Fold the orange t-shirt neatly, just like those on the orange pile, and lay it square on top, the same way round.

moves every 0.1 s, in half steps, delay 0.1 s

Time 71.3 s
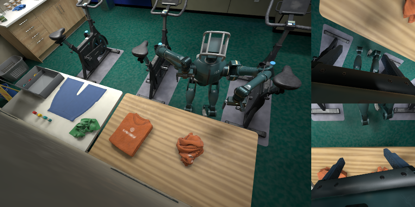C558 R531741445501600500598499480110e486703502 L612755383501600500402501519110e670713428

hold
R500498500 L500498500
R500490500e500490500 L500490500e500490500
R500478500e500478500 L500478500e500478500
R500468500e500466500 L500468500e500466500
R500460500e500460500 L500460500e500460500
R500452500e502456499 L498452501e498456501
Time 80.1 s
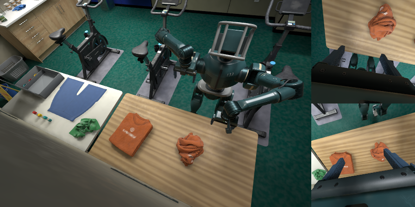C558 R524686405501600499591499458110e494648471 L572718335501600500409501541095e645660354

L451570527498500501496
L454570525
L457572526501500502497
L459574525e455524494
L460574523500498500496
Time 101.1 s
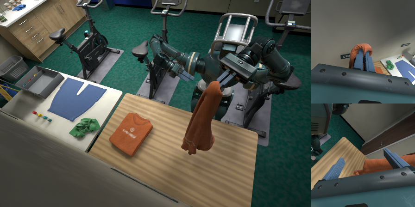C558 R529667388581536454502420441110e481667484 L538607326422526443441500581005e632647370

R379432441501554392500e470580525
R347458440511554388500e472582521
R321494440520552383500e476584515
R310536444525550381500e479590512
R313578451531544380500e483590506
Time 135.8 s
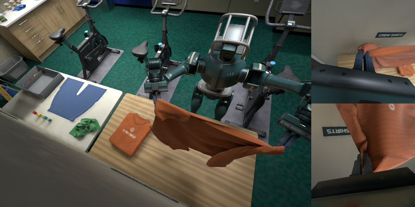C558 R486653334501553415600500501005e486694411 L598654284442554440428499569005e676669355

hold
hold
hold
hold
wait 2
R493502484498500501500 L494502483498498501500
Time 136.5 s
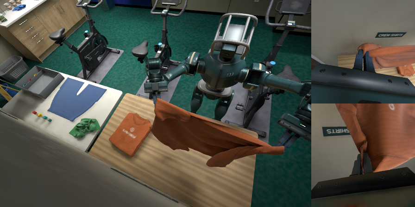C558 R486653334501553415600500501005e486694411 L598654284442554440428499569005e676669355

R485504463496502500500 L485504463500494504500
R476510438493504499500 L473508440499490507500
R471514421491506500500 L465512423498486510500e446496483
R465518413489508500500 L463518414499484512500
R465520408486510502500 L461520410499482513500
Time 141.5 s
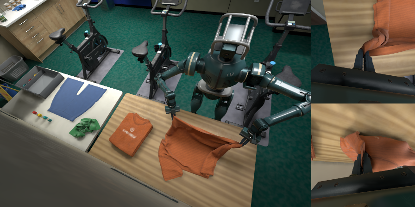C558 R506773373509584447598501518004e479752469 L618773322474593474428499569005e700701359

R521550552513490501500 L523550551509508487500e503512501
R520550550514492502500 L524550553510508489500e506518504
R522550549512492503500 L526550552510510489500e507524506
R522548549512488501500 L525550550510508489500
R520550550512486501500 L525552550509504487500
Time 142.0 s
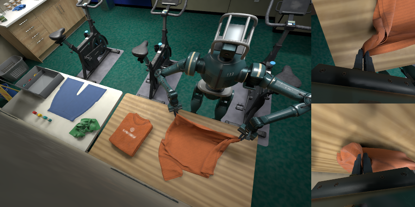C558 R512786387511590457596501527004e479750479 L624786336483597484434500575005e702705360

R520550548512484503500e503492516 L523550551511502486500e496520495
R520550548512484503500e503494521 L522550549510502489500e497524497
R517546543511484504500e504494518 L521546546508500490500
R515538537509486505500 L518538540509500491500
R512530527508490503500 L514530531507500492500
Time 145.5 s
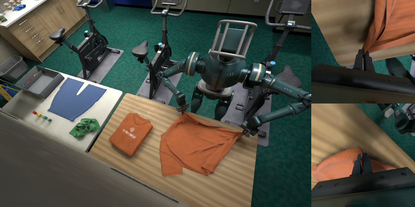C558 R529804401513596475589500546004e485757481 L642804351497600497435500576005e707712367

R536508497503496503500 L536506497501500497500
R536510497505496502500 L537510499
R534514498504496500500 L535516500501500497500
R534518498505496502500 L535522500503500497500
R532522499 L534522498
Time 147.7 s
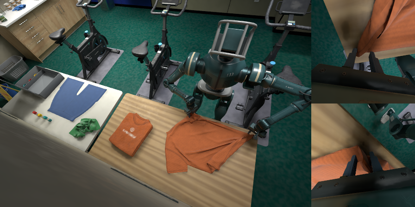C558 R546812400510598483586500551035e497771470 L659813350500600500435500576035e713713375

R498498501 L502498499
R495494502500500500508 L505494498500500500507
R490480507 L507480497
R487462510500500500505 L507462497500500500505
R484448514 L505448496
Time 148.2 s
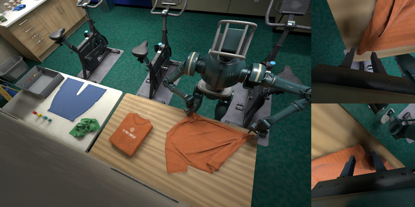C558 R545810400510598483586500551045e496770470 L660811350500600500435500576045e715712377

R482438513 L501438497498498501500
R474440512500498500500 L493438490497494503500
R469448510500496500505 L483442481495490504500
R461458507500494500500 L466448469495486504500
R454462501500494500500 L455450459495486504500
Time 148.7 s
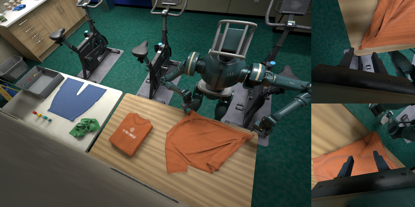C558 R538794404511598482585500553055e490764471 L658794347498600497431501572050e719711385

R453464499500494500500 L446454450494486507500
R453466497500494500504 L440458446494486507500
R454468496500496500500 L438468445494486505500
R457468493499496498500 L438476445494486505500
R464468492499494498500 L438486447494488505500
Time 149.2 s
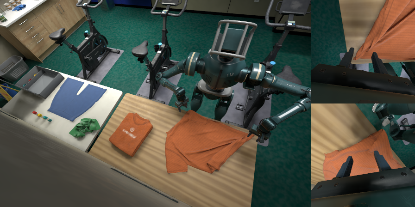C558 R525785403512598483582500557059e481755474 L643783333494599492422500562050e712710373

R468466493500492500500 L441494452494490505500
R473466493500492500500 L444500455494490505500
R474468492499494498500 L445500457492490506497
R474468490497494499500 L442500458491490504500e453494455
R474468490497492499500 L439500457493492503500
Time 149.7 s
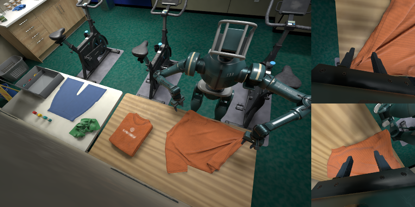C558 R517776401514597483578499562059e477748474 L628782321490598485416500554047e701710359

R475468489497492499500 L438500456494492505500
R478470490499492498500e483472497 L439500457494490505500
R480470489499492498500e484470494 L437500458491490504500
R481470487499492498500 L434498457491492504497
R484472485497492497500 L438498460493492503497
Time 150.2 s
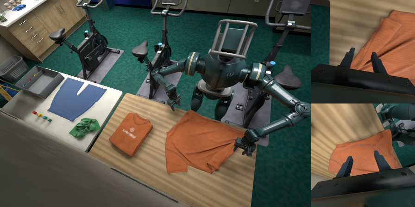C558 R511767398517597483573500568059e473741473 L611782309489597477412501547046e686709348

R488476488497494497500 L444500464495492504500
R491480491499496498500 L455500472495494504500
R492486493500496500500e493488490 L468500482495496502500
R498494495e494488496 L480500489
hold
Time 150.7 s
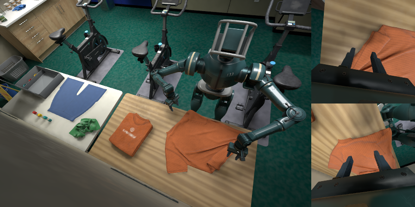C558 R508762395519597482570500572059e472739470 L599782301488595473409500542044e674711343

R500498500
hold
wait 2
R498502501 L498500501 B500501500
R497502503 L497500503 B501502500
R495500504 L495500504 B501503500
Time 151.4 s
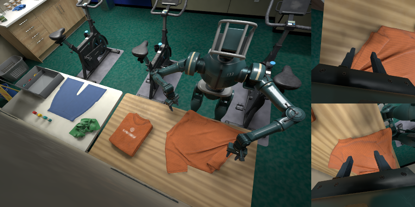C558 R508762395519597482570500572059e472738470 L598782301487595472409500542044e673711342

R494500507 L494500505 B502504500
R494500507 L493500508 B502504500
R493500508 L493500508 B502505500
R491500509 L493500508 B502506500
R492500510 L492500510 B503506500
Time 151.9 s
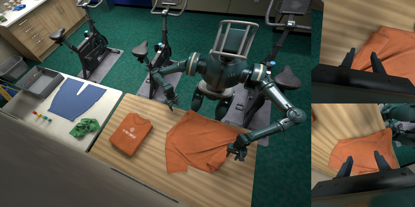C558 R508762395519596482570500572059e473736471 L598782301487595472409500542044e673711340

R492498510 L492500510 B503506501
R492500510 L490500511 B503507501
R492500512 L490500511 B503507500
R492500510 L490500511 B503506500
R489500509 L489500509 B503506500
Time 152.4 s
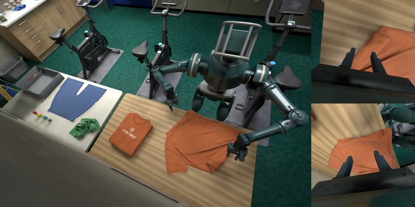C558 R508762395519596482570500572059e475732473 L598782301488595472409500541044e675711337

R489500509 L489500509 B503506500
R493498510 L493500508 B502506500
R495500509 L494500507 B502505500
R494500507 L494500507 B502504500
R495500504 L494500507 B501503500
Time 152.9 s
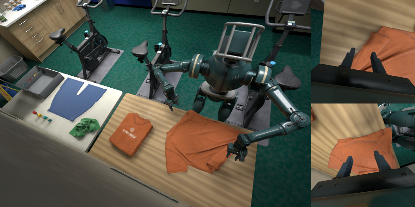C558 R508762395519596482570500572059e477728475 L598782301487595472409500541044e676711334

R496500502 L495500504 B501502500
R497500503
hold
hold
hold
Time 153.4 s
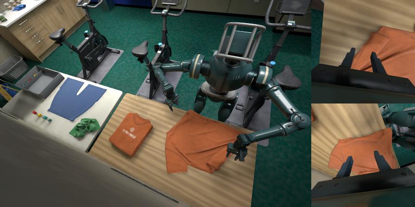C558 R508762395519596482570500571059e477726476 L598782301488595472409500542044e676711333

L500500500
hold
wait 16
R498508495501500502500 L497504497500502500500
R495520489503500503496 L493510494
R492532482504500505500 L489516490500504500500
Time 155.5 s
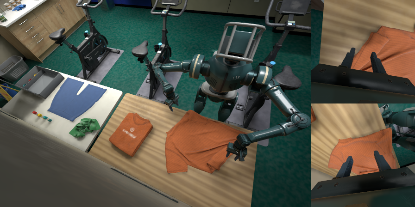C558 R508762395519597482570500571059e477727475 L598782301487595472409500542044e675711333

R489542476504500505497 L485520487498508501500
R489550472505500506500 L482526484498510501500
R488556468508500507496 L479530483498510501500
R486560465509500509500 L478530481498510501500
R484560465509498509496 L478530481498510501497
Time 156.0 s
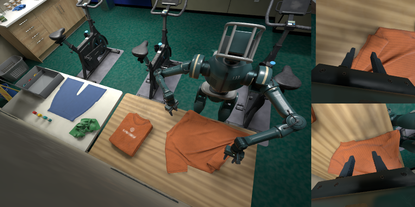C558 R506774388514598487570499572048e479738466 L594788297485595472412500548044e671714332

R485560467506498508500 L478530481498510501500
R487560466506500508496 L477528482499510503500
R487558466507500510500 L478530481499510503500
R487556466509500509497 L478528481498510501500
R488552468508500507500 L482526484498510501500
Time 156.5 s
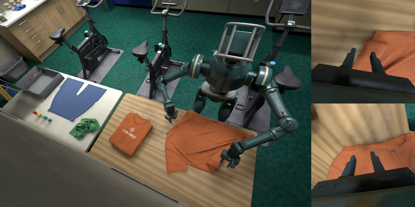C558 R502789380507600494569500573040e483748455 L588795293482595473417500555041e664719331

R490546474505500506500 L483522486498508501500
R492536482502500505500 L489516490498506501500
R493524485502500504500 L492512493498504501500
R497512493 L496506495
hold
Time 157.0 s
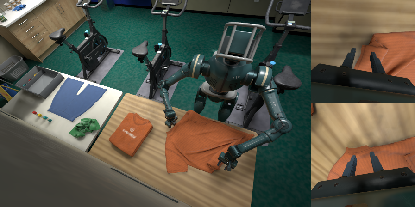C558 R499801372500600500569500573037e487753447 L584802288479594473421500562041e659723331

hold
hold
R499506498 L500506500
R499512498 L500512500500500500497
R499522498 L501520502
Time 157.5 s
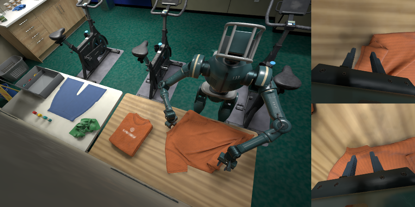C558 R499802372500600500569500573037e487753447 L583802288479594473421500562041e659723332

R499528498 L502526499
R498536496 L504534498
R497538497 L504536498
R497536499 L503534501
R499532498 L501530502
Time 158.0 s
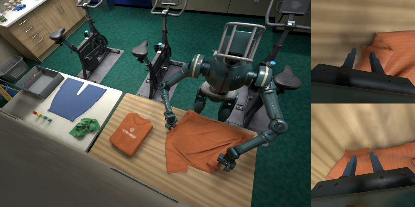C558 R499810371500600500569500573037e488755447 L584810288479594473421500562038e657727332

R499526498 L502522499
R499516498 L500516500
R499508498
R500502500 L500502500
hold
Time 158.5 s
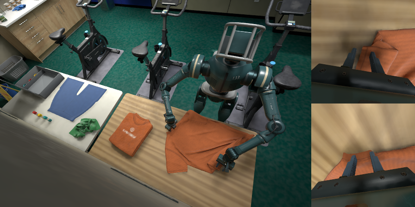C558 R499816371500600500568500573037e490757446 L584815288479594473421500562038e656730333

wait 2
R500502500 L500502500
R500504500 L500504500
R500506500 L500504500
R500506500 L499504498
R500506500 L499504498
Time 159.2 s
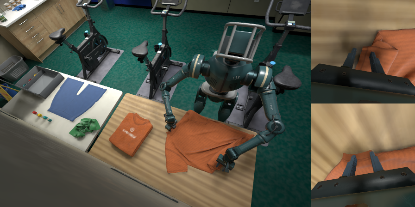C558 R499817371500600500568500573037e490757446 L584815288479594473421500562038e655730333

R500506500 L497504499
R500504500 L498504501
R500504500500500500493 L500506500500500500492
hold
R500502500
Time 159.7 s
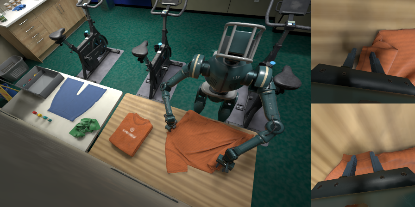C558 R499818371500600500568500573036e490757446 L584816288479594473421500562036e655731333

R500502500
R500502500500500500494 L499502498500500500494
R500502500
R500502500500500500494 L500502500499500498493
L500504500
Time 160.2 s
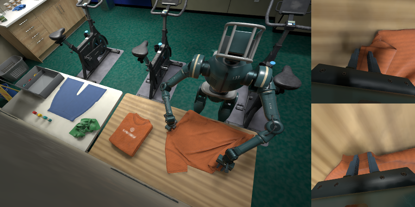C558 R499818371500600500568500573024e490757446 L583816288478594473421500562024e655731333

R500502500
R500504500
hold
R500506500
L501504497
hold
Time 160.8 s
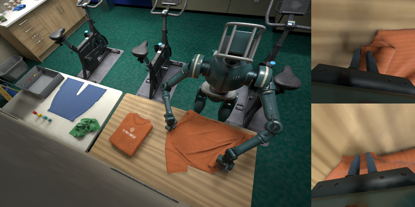C558 R499819371500600500568500573018e491758446 L583817288479594473421500562018e654731333

hold
R500504500
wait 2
L499506498
hold
L502504499
L502504499
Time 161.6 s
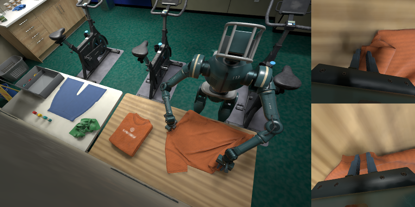C558 R499819371500600500568500573018e491758446 L583817288479594473421500562017e654731333

hold
R500506500
hold
R500504500 L499506498
hold
hold
L502506499
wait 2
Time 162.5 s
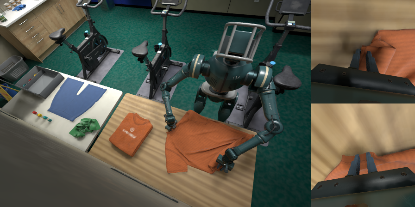C558 R499819371500600500568500573018e491758446 L583817288479594473421500562018e654731333

hold
hold
R500506500
hold
R500504500
hold
hold
hold
R500506500
hold
R500504500
hold
hold
hold
R500506500
hold
hold
R500504500
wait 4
R500506500
hold
hold
R500504500500500500493 L502506499502500499494
hold
hold
hold
R500506500501500502496 L501506497500500500496
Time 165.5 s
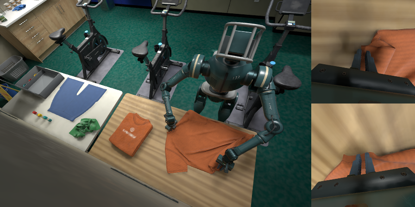C558 R499819371500600499568500573012e491758446 L583817288479594474421500562012e654731333

hold
L502506499499500498497
R500504500
R500504500502500499495
hold
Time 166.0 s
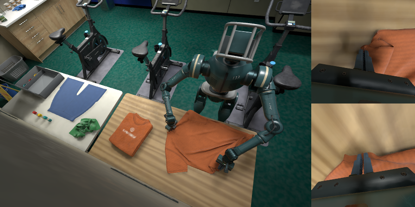C558 R499819371499600500568501573006e491758446 L583817288479594473422500562003e654731333

hold
R500506500
hold
hold
R500504500
hold
hold
hold
R500506500
hold
hold
R500504500
hold
hold
hold
R500506500
hold
hold
R500504500
hold
hold
hold
R500506500
hold
hold
R500504500
hold
hold
hold
R500506500
hold
hold
R500504500
hold
hold
hold
R500506500
hold
hold
R500504500
hold
hold
hold
R500506500
hold
hold
R500504500
hold
hold
hold
R500506500
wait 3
L503496497
L505490496
L507480490
L510472489
